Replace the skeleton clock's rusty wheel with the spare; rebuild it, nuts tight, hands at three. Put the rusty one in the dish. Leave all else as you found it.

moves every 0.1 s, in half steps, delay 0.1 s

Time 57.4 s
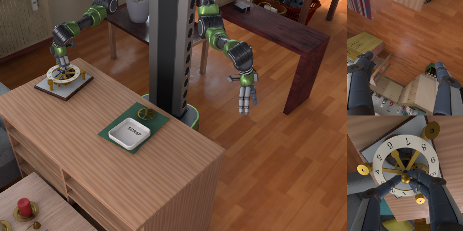C542 R374794661499600500564500423013t500483645i512513646m488514646e426735725 L590755550515588455549533581126t500575645i512426647m488426647e554718643

R500498500500380498500t500515494i500488496
R500496500500368500500t500515494
R500496500500366502500
R500496500498366501500
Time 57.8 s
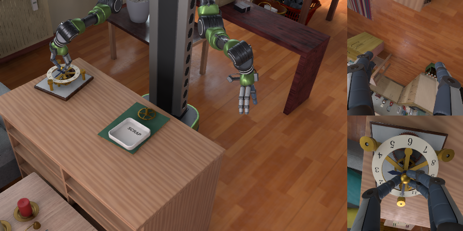C542 R374794661501600500599499483010t500485644i512511645m488512645e430738733 L591754550515588455549533581126t500575645i512426647m488426647e554718644

R500496500498368501500
R500496500498372501500t500513495i500492497m500492497
R500496500498408501500t500506498i500497499m500497499
R500496500496454501500t500499500i500501500m500501500
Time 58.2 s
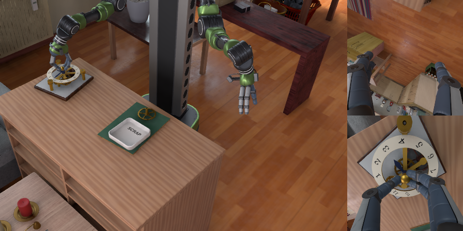C542 R374794661501600501581499559010t500484644i512511646m488512646e434740743 L590754550515588455549533581126t500575645i512426647m488426647e554718643

R500496500498520501500t500498500i500501500m500502500
R500498502498576500500t500497500i500502500m500502500
R500498502500612500500t500496500i500504500m500503500
R500498502500628502500t500495500i500508500m500506500
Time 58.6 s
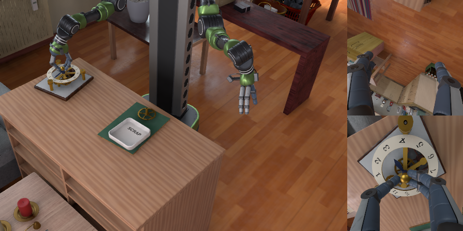C542 R374794661501600500589499545015t500481645i512513646m488514646e434740743 L591754550515588455549533581126t500575645i512426647m488426647e554718643

R498498501500634502500t500495500i500508500m500506500
R497498503500634502500t500500501i500500501m500500501
R497498505501634502500t500503501m500497501
R499498504502632500500
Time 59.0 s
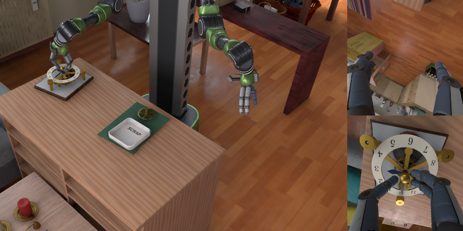C542 R374794661500600499594499466024t500477645i512519647m488518647e431738734 L591755550515588455549533581126t500575645i512426647m488426647e554718643

R499496504502600500500t500505500i500496500m500496500
Rt500505500
R499498504500484500500t500503499i500497499m500497499
R500498502500426498500t500508497i500493498m500493498
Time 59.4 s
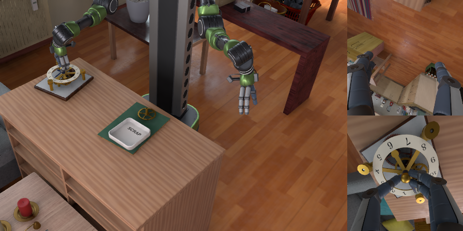C542 R374793661500600500563500423015t500483646i512515647m488514647e426735724 L590755550515588455549533581126t500575645i512426647m488426647e554718643

R500500502500386498500t500513494i500489496m500489496
R500498502500370500500t500514494i500489496m500489496
R500498500500366502500
R500498500498366501500
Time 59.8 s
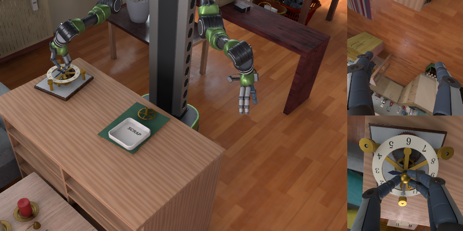C542 R374794661501600500595499469010t500484644i512512646m488512646e430738732 L591755550515588455549533581126t500575645i512426647m488426647e554718644

R500498500498366500500t500512496
R500498500498370500500i500492497m500492497
R500496500498398501500t500511496
R500494500495442503500i500493497m500493497
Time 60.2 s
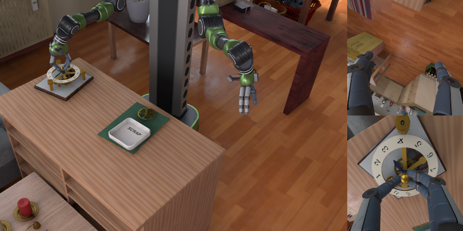C542 R374794661501600501583498556010t500484645i512512646m488511646e434740742 L591754550515588455549533581126t500575645i512426647m488426647e554718643

R500492500t500510496
Rt500509497
Ri500493498m500494498
R500494502500500500500
hold
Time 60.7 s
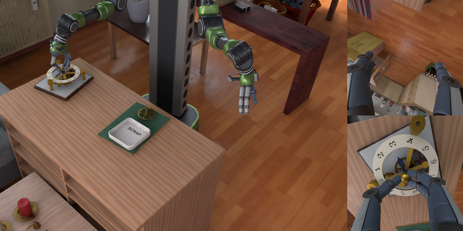C542 R374793660500600500572500569011t500484645i512513646m488512646e435740745 L590754550515588455549533581126t500575645i512426647m488426647e554718643

Rt500507497i500494497
R500496502t500503499i500497499m500497499
R500498502500502500500t500499500i500501500m500501500
R500500502500530500500t500498500i500502500m500502500
R501500502500572500500t500497500i500503500m500503500
R501500504500608500500t500497500i500504500m500503500
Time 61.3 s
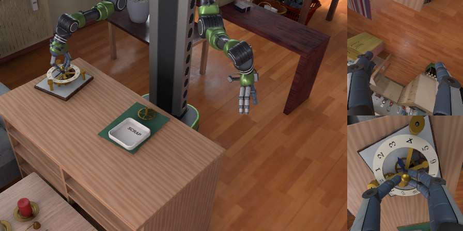C542 R374793660500600500575500566014t500483645i512514647m488514647e435740744 L591754550515588455549533581126t500575645i512426647m488426647e554718643

R499500504500626500500t500494500i500507500m500507500
R497498503500632502500t500494500
R497498503500634502500t500497500
R499498504500634502500t500504500i500495500m500494500
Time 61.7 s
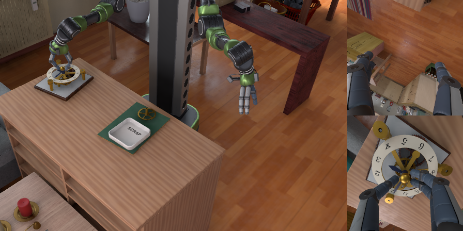C542 R374793661501600500600499500026t500477645i512520647m488520647e432739737 L591755550515588455549533581126t500575645i512426647m488426647e554718643

R501500502500634500500t500504500i500495500m500494500
R501498502502608500500t500504500i500495500m500494500
R499498504502562500500t500504501i500496500
R499498504500498498500t500504500
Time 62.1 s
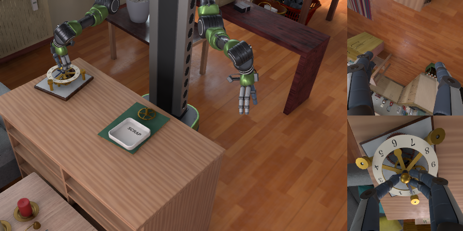C542 R374793661499600499570500428019t500480645i512517647m488515647e426735726 L591755550515588455549533581126t500575645i512426647m488426647e554718643

R500500502500436498500t500501500i500499500
R500500502500392498500t500504498i500497498m500495498
R500500502500372500500t500506497i500495498m500493498
R500498502500366500500t500508497i500494498m500493498
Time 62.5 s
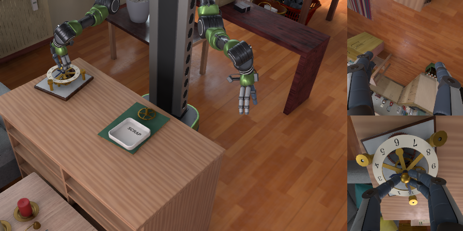C542 R374793661500600500585500447015t500482645i512514646m488514647e428736729 L591755550515588455549533581126t500575645i512426647m488426647e554718644

R500498500498366500500t500511496i500492498m500491497
R500498500498366501500t500513495i500492497m500490496
R500498500498370501500t500514494i500491497m500489496
R500496500498392501500
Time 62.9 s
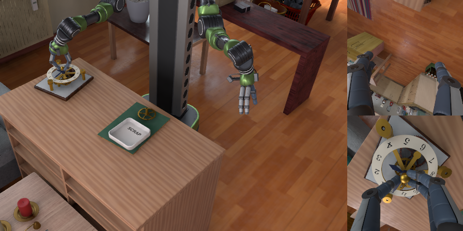C542 R374793661501600501596499526011t500483645i512512646m488512646e433739740 L591755550515588455549533581126t500575645i512426647m488426647e554718643

R498494500496434501500t500513495i500492497m500491496
Rt500512495
R500494500
Rt500511496
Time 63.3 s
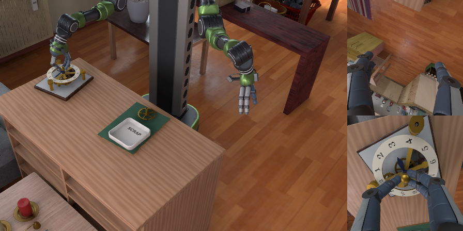C542 R374793661500600500573500569011t500484644i512512646m488512646e435740745 L590754550515588455549533581126t500575645i512426647m488426647e554718643

hold
R500494500500500500500
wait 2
R500496500t500506498i500496498m500495498
R500498500498510500500t500501500i500499500m500499500
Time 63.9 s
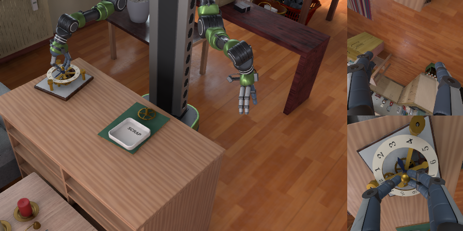C542 R374793661500600500572500569011t500484645i512512646m488512646e435740745 L590754550515588455549533581126t500575645i512426647m488426647e554718643

R500498502498546500500t500499500i500501500m500501500
R500498502500588500500t500497500i500502500m500502500
R500500502500618500500t500496500i500504500m500503500
R499500504500630502500t500495500i500508500m500508500
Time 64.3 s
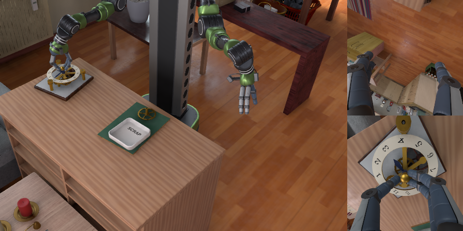C542 R374793661501600500591499542016t500481645i512514646m488514647e434740743 L591754550515588455549533581126t500575645i512426647m488426647e554718643

R499498504500634502500t500495500
R499498504500634502500t500503500i500497500m500497500
R499498504502634500500t500504500i500496500m500495500
R499498504502628500500i500495500
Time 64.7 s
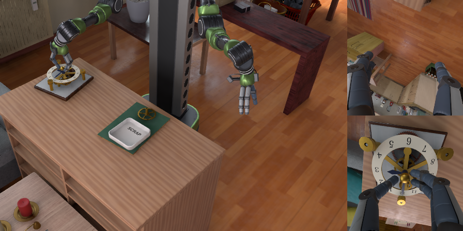C542 R374793661500600499596500471025t500477645i512520646m488519647e430738734 L591755550515588455549533581126t500575645i512426647m488426647e554718643

R499498504502590500500t500504500i500497500
R499498504502540500500t500504500m500499500
R499500504500472498500t500502499i500498499m500497499
R500498502500416498500t500507497i500494498m500492497
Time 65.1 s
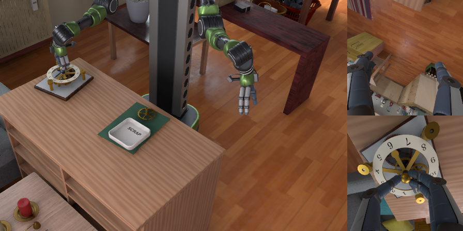C542 R374793661499600500564501423015t500483645i512514647m488515647e426735725 L590755550515588455549533581126t500575645i512426647m488426647e554718643

R500498502500380498500t500513494i500489496m500487495
R500498502500368500500t500515493i500488495
R498498500498366500500t500515494m500488496
R500498500498366501500i500490496
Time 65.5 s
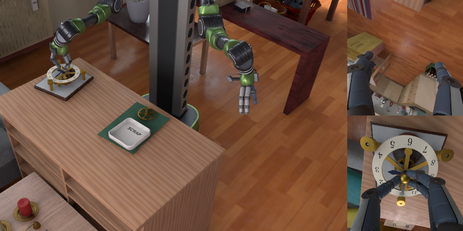C542 R374793661501600501596499473011t500484644i512512646m488512646e430738733 L591755550515588455549533581126t500575645i512426647m488426647e554718644

R500498500498368501500
R500498500498372501500
R500494500498408501500
R500492500496450501500
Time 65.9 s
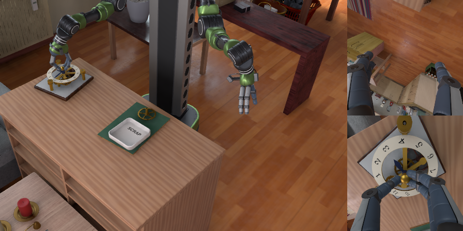C542 R374793661501600501586499552010t500484644i512511645m488512646e434740743 L590754550515588455549533581126t500575645i512426647m488426647e554718643

hold
hold
hold
R500496500500502500500t500512496i500491497m500490496
R500498500500510500500t500505498i500496498m500496498
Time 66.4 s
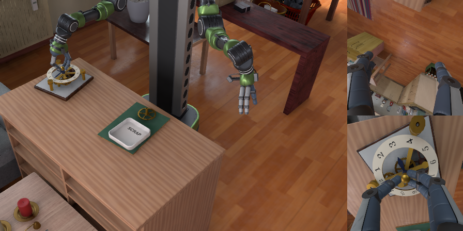C542 R374793661500600500572500569010t500484644i512512646m488512646e435740745 L590754550515588455549533581126t500575645i512426647m488426647e554718643

R500498502500546500500t500499500i500501500m500501500
R500498502500586500500t500498500i500502500m500502500
R500498502500618500500t500497500i500503500m500503500
R499498504500630502500t500497500i500504500m500504500
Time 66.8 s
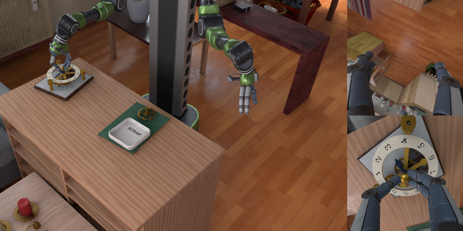C542 R374793661501600500587499550014t500482645i512513646m488514647e434740743 L591754550515588455549533581126t500575645i512426647m488426647e554718643

R499498504500634502500t500495500i500507500m500507500
R499498504501634502500t500501501i500499501m500498500
R499498504501634502500t500503501
R499498504502628500500
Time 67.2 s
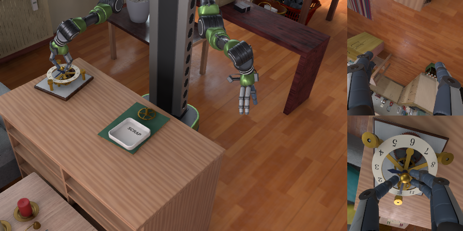C542 R374793661501600499598499481023t500478645i512518646m488518647e430738733 L591755550515588455549533581126t500575645i512426647m488426647e554718643

R499498504502590500500t500505500m500498500
R499498504500540500500t500504499i500496499m500497499
R500500502500472500500t500509496i500492497m500492497
R500500502500416498500t500511495i500490496m500489496
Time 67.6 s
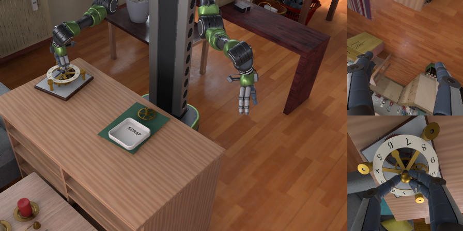C542 R374793661499600500563500423015t500483646i512514647m488515647e426735725 L590755550515588455549533581126t500575645i512426647m488426647e554718644

R500500502500380498500t500510496i500492497m500491497
R500498502500368500500t500512496i500491497m500491497
R500498500500366500500t500514495i500490496m500489496
R500498500498366501500
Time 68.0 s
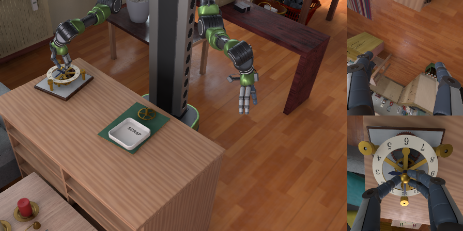C542 R374793661501600500596499473012t500483645i512513646m488513646e430738733 L591755550515588455549533581126t500575645i512426647m488426647e554718644

R500498500498368501500t500513495m500491497
R500498500498372501500t500512495i500491497m500492497
R500496500498406501500t500511496i500492497m500493497
R500494500t500510496
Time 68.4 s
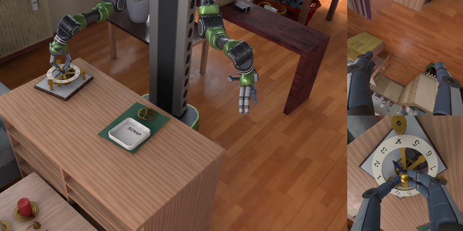C542 R374793661501600501590499543011t500484645i512512646m488512646e434740743 L590754550515588455549533581126t500575645i512426647m488426647e554718643

Ri500492497m500494498
R500494500498496500500
hold
hold
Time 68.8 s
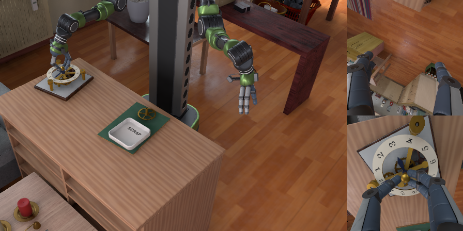C542 R374793660500600500572500569012t500484645i512513647m488512646e435740745 L590754550515588455549533581126t500575645i512426647m488426647e554718643

Rt500509497i500492497
Rt500507498i500493498m500494498
R500498502498502500500t500503499i500497499m500498499
R500500502498506500500t500499500i500501500m500501500
R500500502500538500500t500498500i500502500m500502500
R500500502500580500500t500497500i500503500m500503500
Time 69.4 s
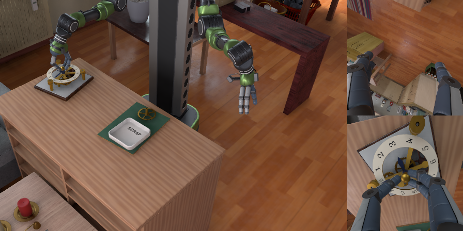C542 R374793660500600500573500568014t500483645i512514647m488513647e435740745 L591754550515588455549533581126t500575645i512426647m488426647e554718643

R499500504500612500500t500496500i500504500m500504500
R499500504500628500500t500495500i500506500m500507500
R497498503500632502500t500497500
R497498503501634502500t500501500i500497500m500498500
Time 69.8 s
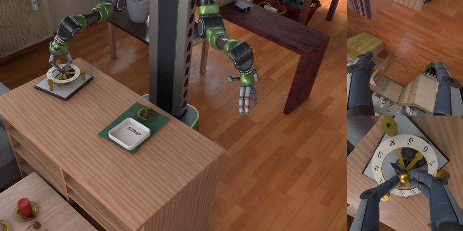C542 R374793661501600500599499517022t500478645i512518647m488518647e433739740 L591755550515588455549533581126t500575645i512426647m488426647e554718643

R499498504502634500500t500505500i500494500m500495500
R501498502502632500500
R501498504502600500500t500505500m500496500
R499498504t500501500i500498499m500498500
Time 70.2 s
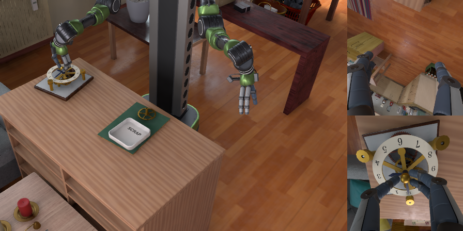C542 R374793661500600499585500447019t500480645i512516647m488517647e427736728 L591755550515588455549533581126t500575645i512426647m488426647e554718643

R499500504500484498500t500505498i500495498m500496498
R500500502499424498500t500511495i500490496m500491496
R500498502500386500500t500515493i500487495m500488495
R500498500500370500500
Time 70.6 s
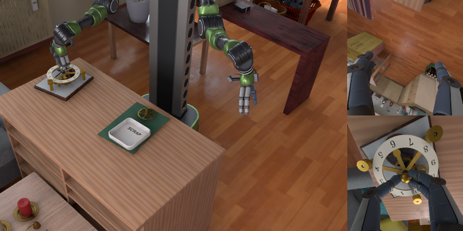C542 R374793661500600500576500435012t500484645i512513646m488513646e427736727 L591755550515588455549533581126t500575645i512426647m488426647e554718644

R500498500500366500500t500514494m500489496
R500500500498366500500
R500498500498368501500
R500498500498370501500m500490496
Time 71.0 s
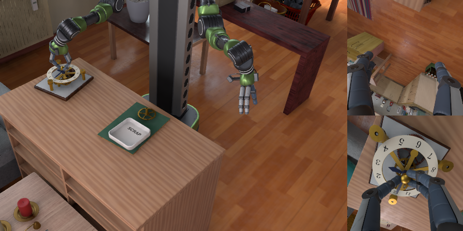C542 R374793661501600501599499510010t500485644i512511646m488512645e432739738 L591754550515588455549533581126t500575645i512426647m488426647e554718643

R500496500498398501500
R500494500496442501500
hold
Rt500508498i500493498m500493498
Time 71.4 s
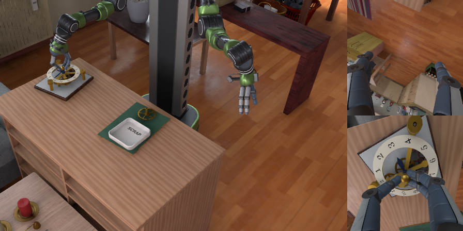C542 R374793660500600501574500568010t500485644i512511646m488512646e435740744 L591754550515588455549533581126t500575645i512426647m488426647e554718643

hold
Rt500508497
R500498502
hold
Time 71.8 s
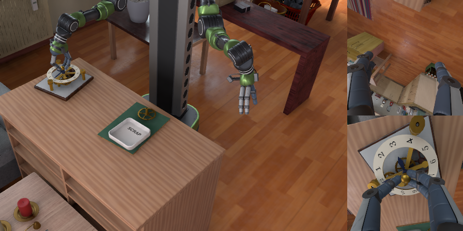C542 R374793660500600500572500569011t500484644i512512646m488513646e435740745 L591754550515588455549533581126t500575645i512426647m488426647e554718643

R500494502t500506498i500494497m500494497
R500488502
R501480502i500494498m500494498
R503474507500504500500t500506498i500495498m500495498
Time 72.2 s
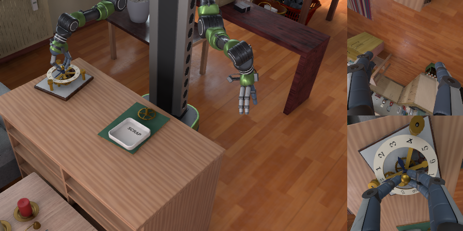C542 R374792660500600500573500569011t500484644i512512646m488513646e435740745 L591755550515588455549533581126t500575645i512426647m488426647e554718643

R509478516500510500500
R515486526500520500500t500505498
R524496538500528500500
R530502546500536500500
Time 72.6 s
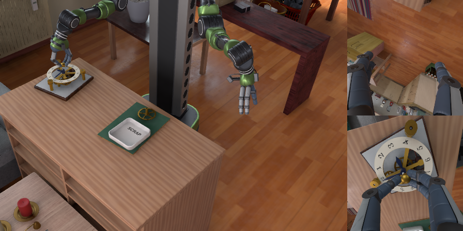C542 R375788662500600499575501566011t500484644i512512646m488513646e436740746 L591755550515588455549533581126t500575645i512426647m488426647e554718643

R533506551500540500500
R533512553500542500500
R533516553500542500500
R533520553500542500500
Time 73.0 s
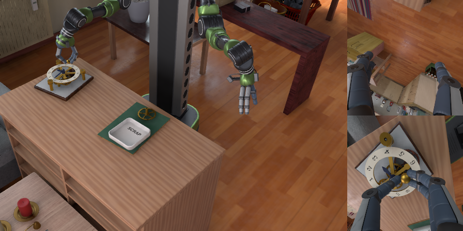C542 R381789671500600499589501545011t500484644i512512646m488513646e441741753 L591755550515588455549533581126t500575645i512426647m488426647e554718643

R532522555500542498500
R534522555500542498500
R535526553500542500500
R535532553502542500500
